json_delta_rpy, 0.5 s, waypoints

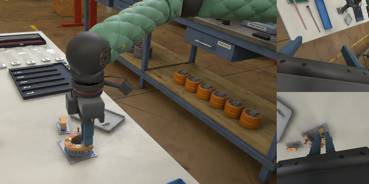R 931 -493 850, 0 0 -100, 34 94 0, 13. L 800 32 1056, 26 -69 -68, -65 -64 40, 110. Camera 1231 -39 1255, -63 -63 -45, -73 67 9

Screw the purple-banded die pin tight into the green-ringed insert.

{"right": {"position": {"x": -0.4, "y": 0.0, "z": -0.7}, "rotation": {"roll": 0.2, "pitch": 0.2, "yaw": 24.2}, "grip": 0.06}, "left": {"position": {"x": -0.4, "y": -0.1, "z": -1.0}, "rotation": {"roll": -0.1, "pitch": -0.1, "yaw": 0.0}}}
